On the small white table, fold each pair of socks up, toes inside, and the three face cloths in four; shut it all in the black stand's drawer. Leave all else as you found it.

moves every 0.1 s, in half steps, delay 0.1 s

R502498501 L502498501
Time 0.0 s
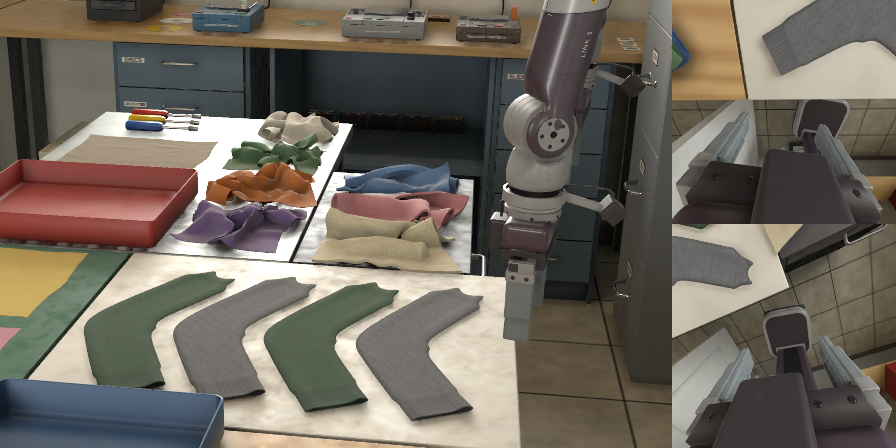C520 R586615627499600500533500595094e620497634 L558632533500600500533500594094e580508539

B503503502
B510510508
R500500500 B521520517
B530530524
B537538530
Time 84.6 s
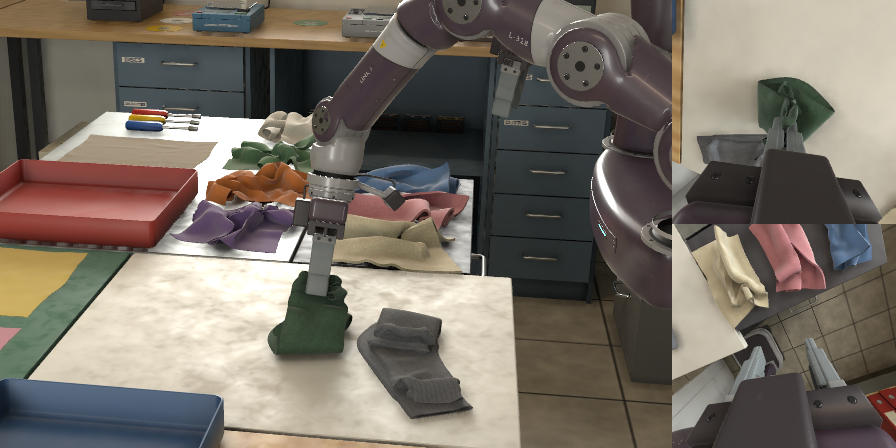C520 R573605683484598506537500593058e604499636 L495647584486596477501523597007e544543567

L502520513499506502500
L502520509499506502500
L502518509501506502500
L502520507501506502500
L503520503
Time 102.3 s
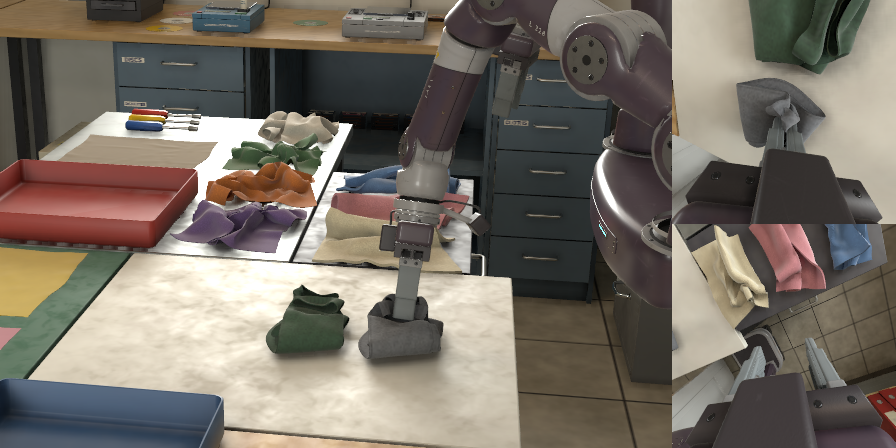C520 R573605683484598506537500593058e604499636 L526655584488594469509532594007e555540577

hold
hold
hold
L502500499
hold
hold
L501498498
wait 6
L504498499
L508498500
L510498503
L509498505500500500511
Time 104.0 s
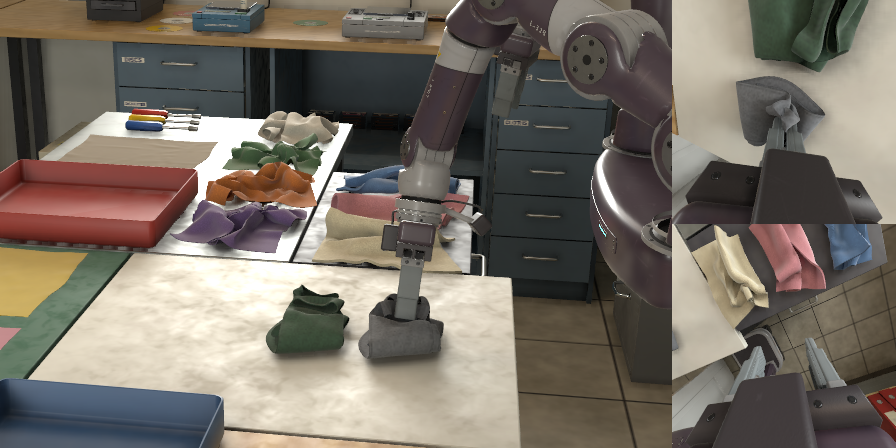C520 R573605683484598506537500593058e604499636 L527655584488594469509532594007e555540577

L508498509
L507498512500500500529
L506498516
L505496518
L505494518502500501500
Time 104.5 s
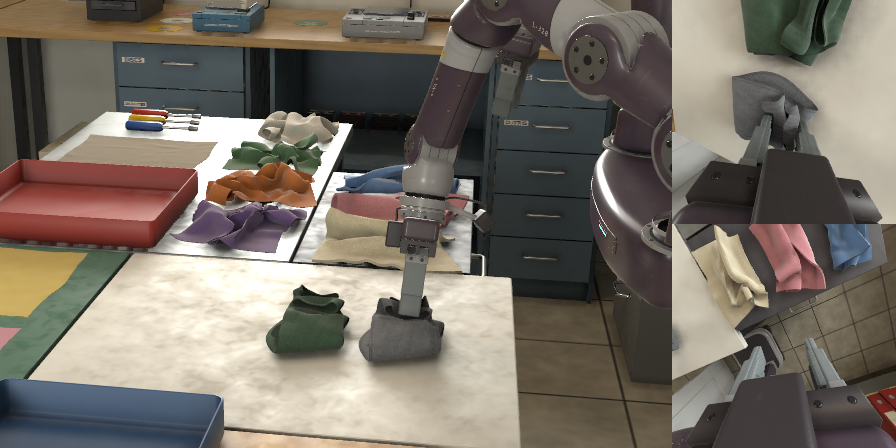C520 R573605683484598506537500593058e604499636 L528655588488594468509533594036e557541579

L505490518506500500504
L506484516508502500500
L504480514509502498503
L502472507509500498500
L502464499509500498503
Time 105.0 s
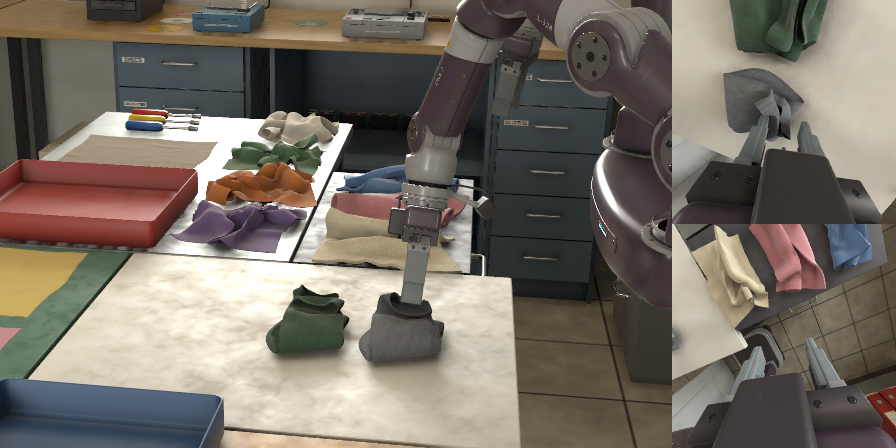C520 R573605683484598506537500593058e604499636 L529652593488596474510527596043e559538579

L502456494509500497500
L502452492509500497504
L501454490509500497500
L500458485509502497500
L501466484507502496500
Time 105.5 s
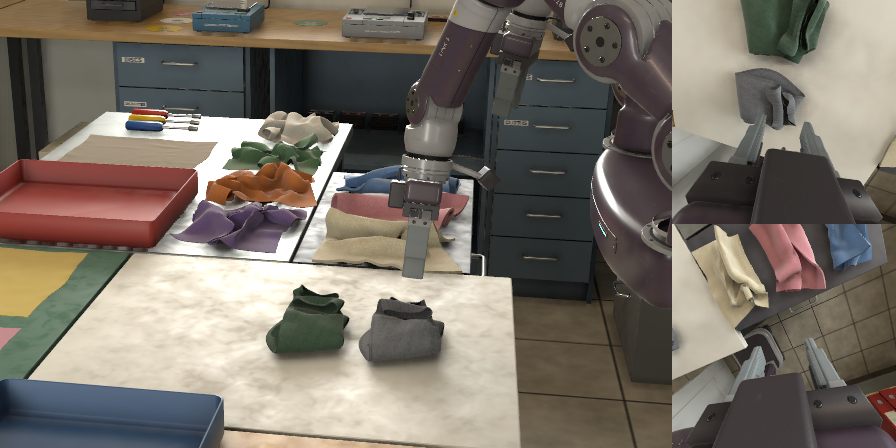C520 R573605683484598506537500593058e604499636 L529641591490598482510519598050e560528572

L500470479507500498500
L498474470507498498500
L499474462507500498500
L497476453507500496500
L496476444506500495500
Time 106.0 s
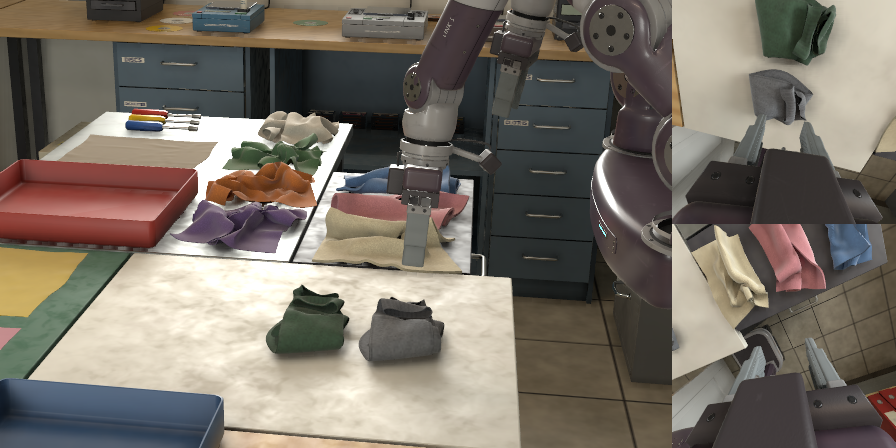C520 R573605683484598506537500593058e604499636 L528633584492599489511511599050e561520564

L495478438505500497500
L495480432505500497500
L493482425505500497500
L493482419505500497500
L491482412503500497500
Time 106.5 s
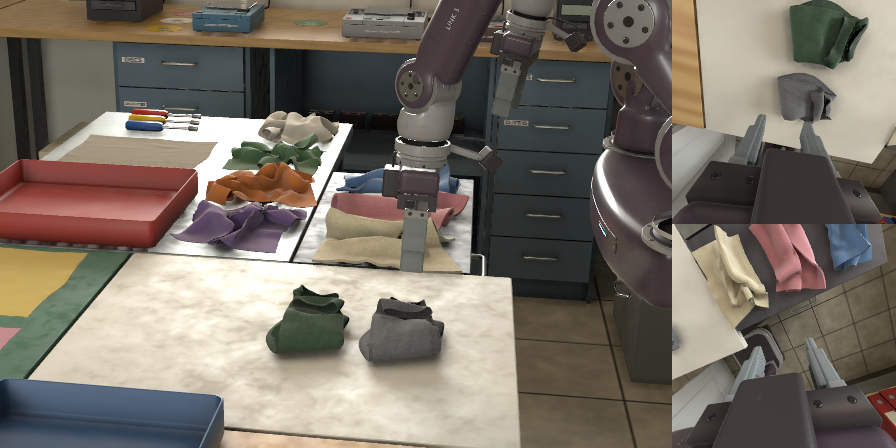C520 R573605683484598506537500593058e604499636 L527628567495600495512505599050e561513551

L490486405503500497500
L491488397503500497500
L490490393503500497500
L489492388503500497500
L490496393501500496500
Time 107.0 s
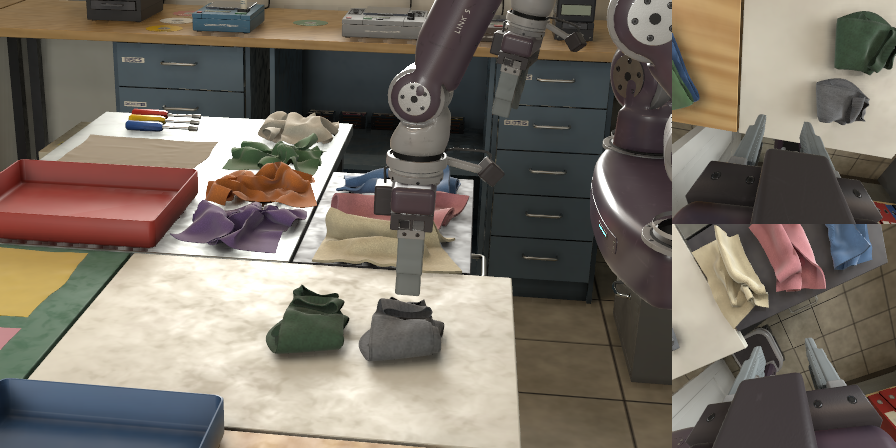C520 R573605683484598506537500593058e604499636 L524625541498600500512500599050e560508535

L494498429
hold
L501498496
L502498501
R504502501500502500500
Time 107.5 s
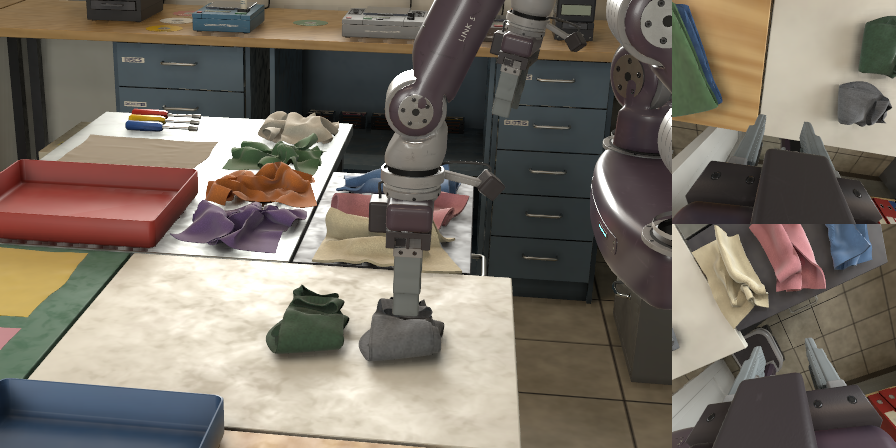C520 R573605683484598506537500593058e604499636 L523625530500600500512500599050e559508526

R513514506498510499500
R522530511494518498497
R527538516492522498500
R526540518492524498500
R525542516494524498500
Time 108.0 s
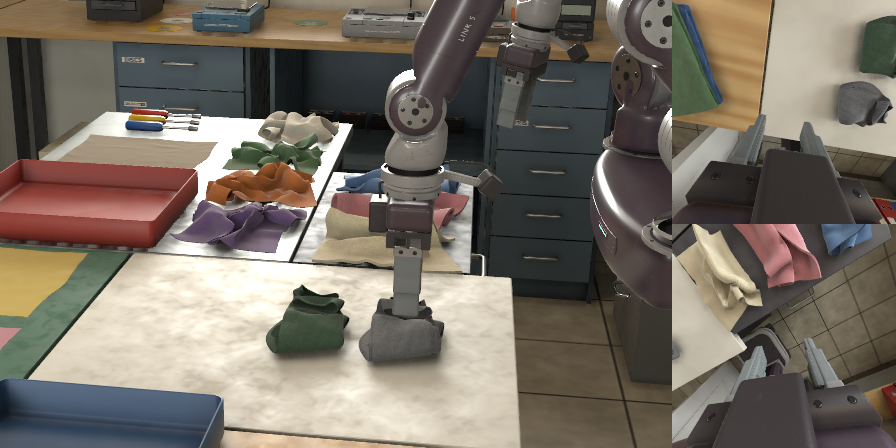C520 R577612686485599504549504587055e603501642 L523625530500600500512500599050e559508526

R523542513494524500500
R521540514492524500500
R519540514491524502496
R517542513491524502500
R517542513491524503496
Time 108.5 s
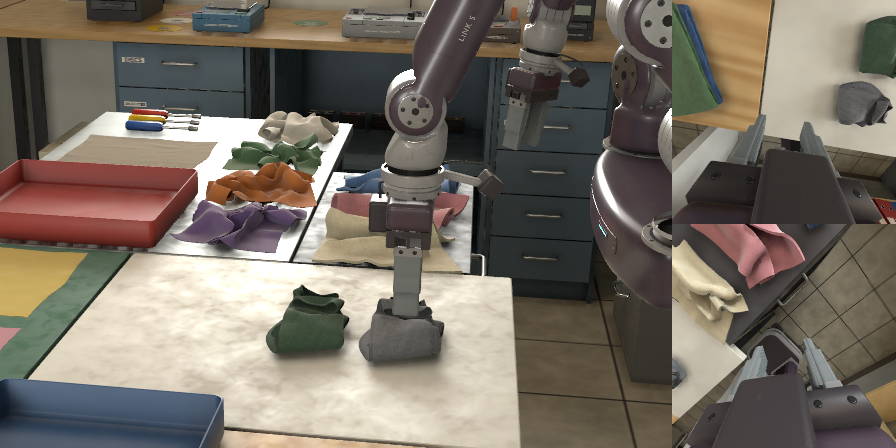C520 R582623690485599499566511574051e602507654 L523625530500600500512500599050e559508526

R515542513491524503500
R511540512493524504500
R509542511492524506500
R507544510490524507495
R506544514491526510500
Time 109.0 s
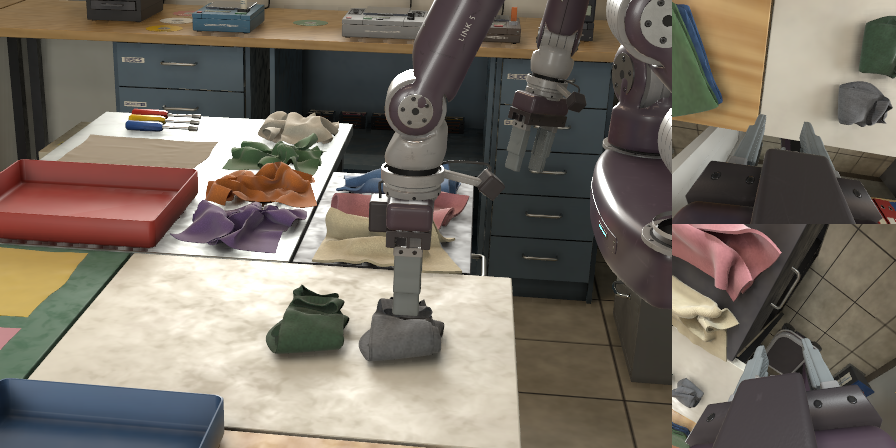C520 R585635694480598493580520556044e603516665 L523625530500600500512500599050e559508526

R504544514490528512500
R504544514491528516500
R504544514491528518496
R504542514492528519500
R502542513492528519497
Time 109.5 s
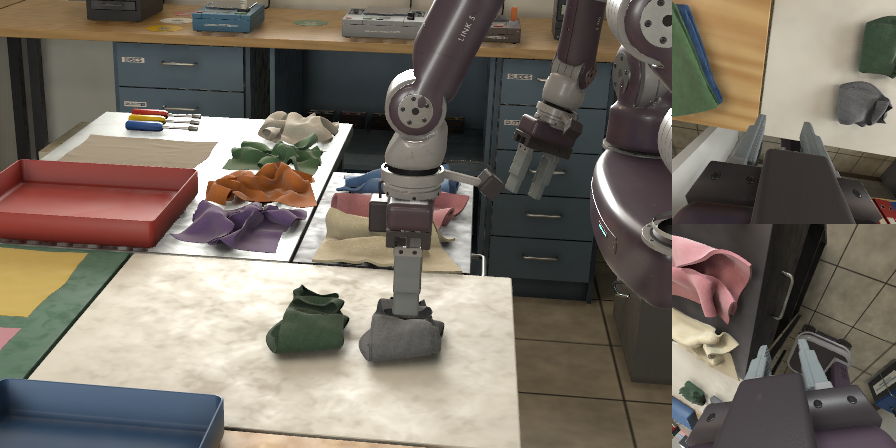C520 R586647698466594490588535532040e607528676 L523625530500600500512500599050e559508526

R500542513494526519500
R499542512494524519500
R500540508496522520500
R498538506496520520496
R496538505497518518500
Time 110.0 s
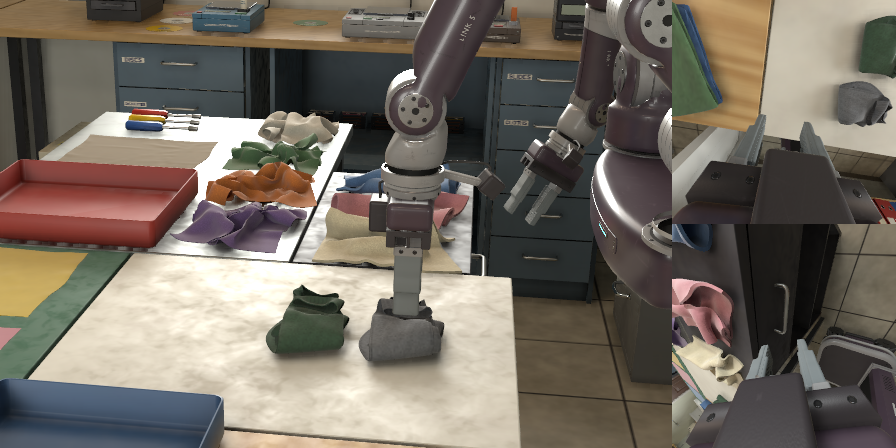C520 R585659701449586494585552510033e614543683 L523625530500600500512500599050e559508526

R495536503499514516500
R493536502499514516500
R493534504499514516497
R491534503499512516500
R489532503501512517500
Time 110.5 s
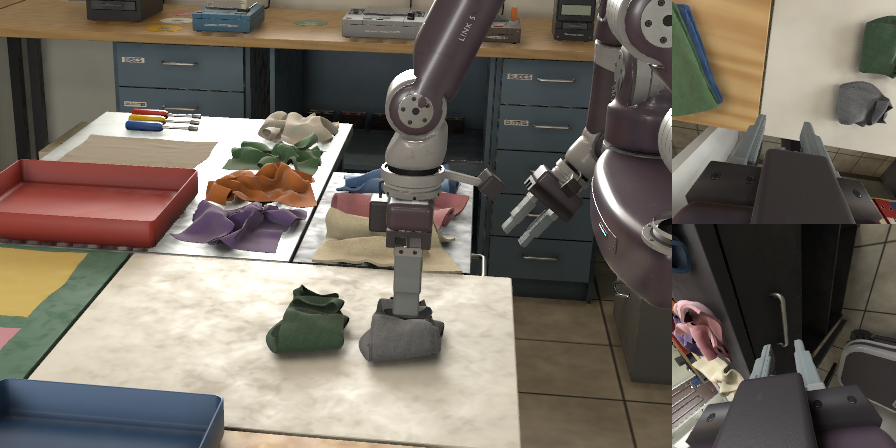C520 R584670702436577499577564498030e619557687 L523625530500600500512500599050e559508526

R487532502504512516500
R484532504504512516500
R484532504504510516500
R485528502504508516497
R491516502503506509500
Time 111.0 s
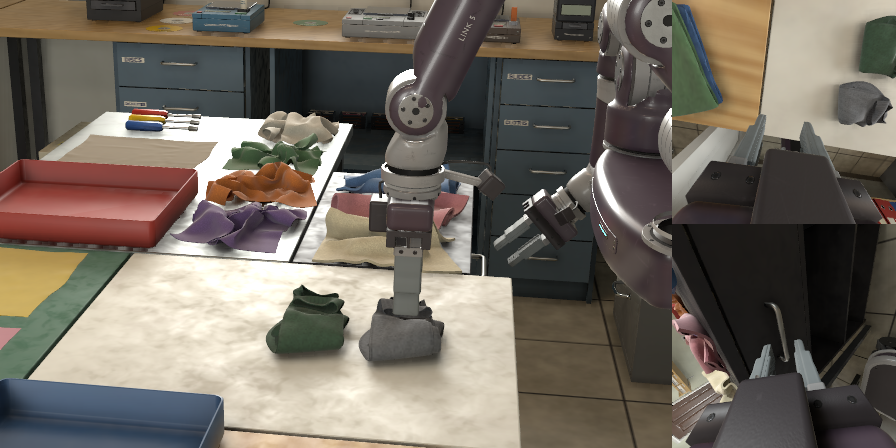C520 R580679704426567507566574493030e621571688 L523625530500600500512500599050e559508526

hold
hold
hold
hold
hold
R490502499
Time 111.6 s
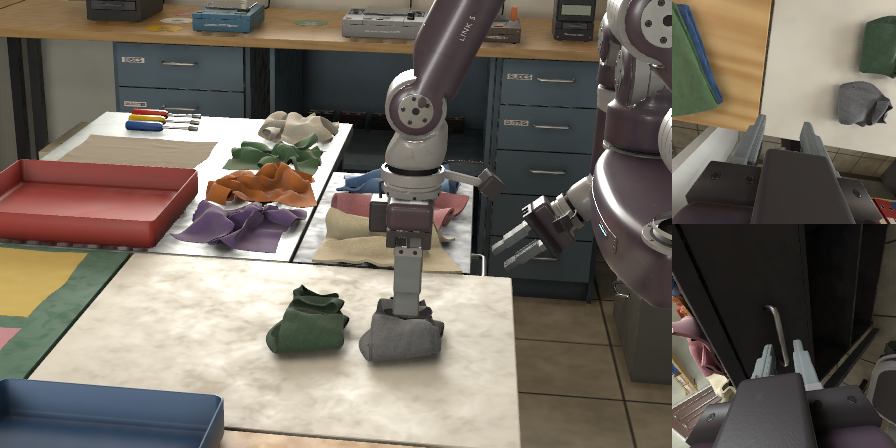C520 R579680704424565509564576492027e622575687 L523625530500600500512500599050e559508526

R482508499
R477510500
R479510500499500502500
R479512500
R479514500
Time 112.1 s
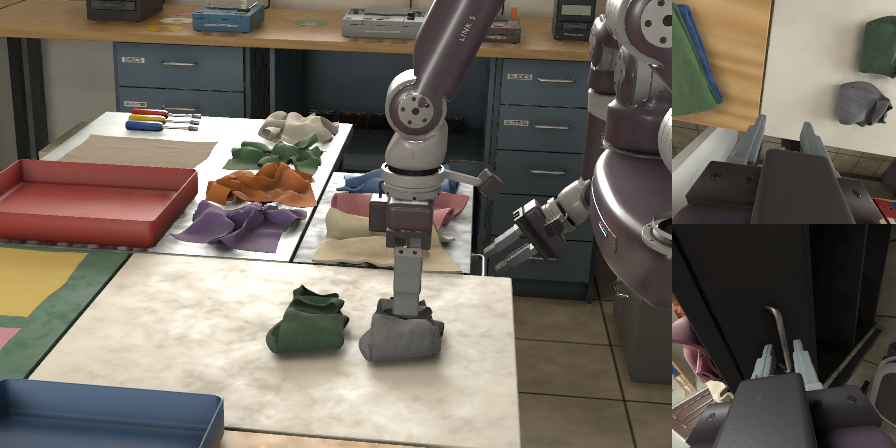C520 R575682704424564509564577492027e618577688 L523625530500600500512500599050e559508526

R479516500
R481514501
R487510500
R491506502
R496502501
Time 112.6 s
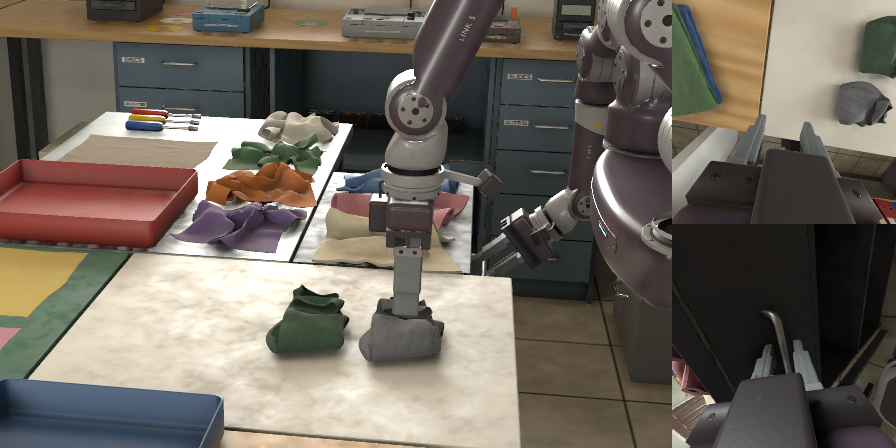C520 R569687705424564509563577492027e614582688 L523625530500600500512500599050e559508526

R498500499
hold
R499500498501500498485
hold
R499500498500500500500
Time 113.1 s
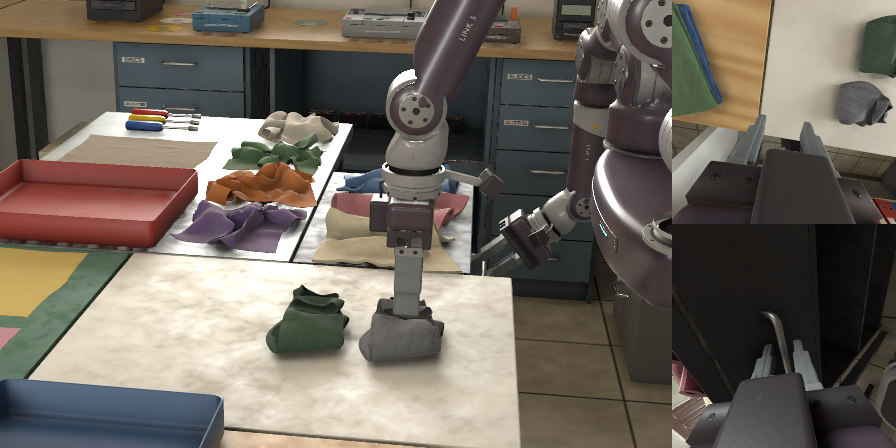C520 R569687705424564509564577492019e613582688 L523625530500600500512500599050e559508526

hold
hold
R502498499500500500487
hold
hold
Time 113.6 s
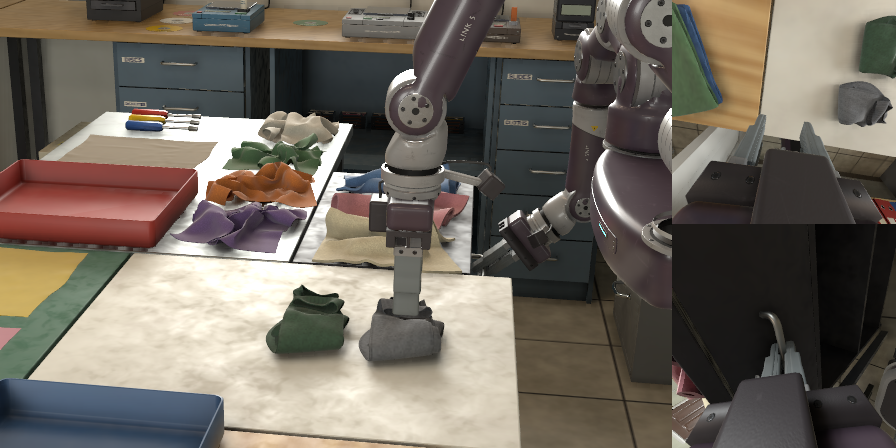C520 R569687705424564509563577492008e613583688 L523625530500600500512500599050e559508526

hold
R504498499
R511498499
R518498497
R520498497
R524498497
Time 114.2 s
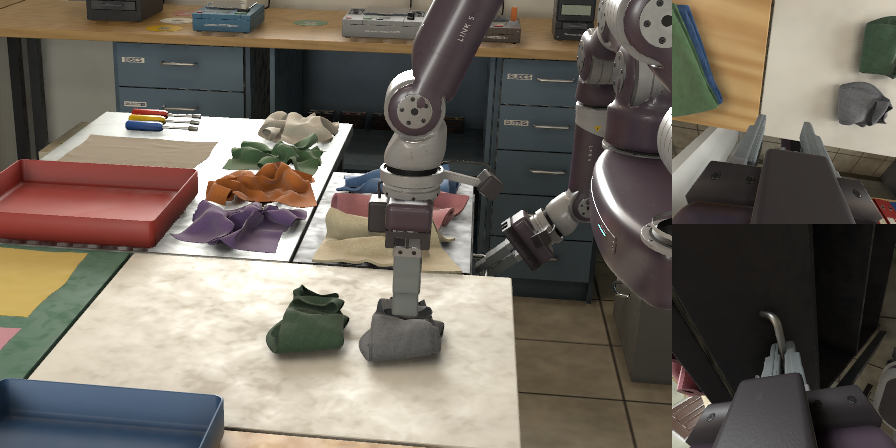C520 R570687705424564509563577492009e614583688 L523625530500600500512500599050e559508526

R528498496
R533498495
R537498496
R541498495
R545498495
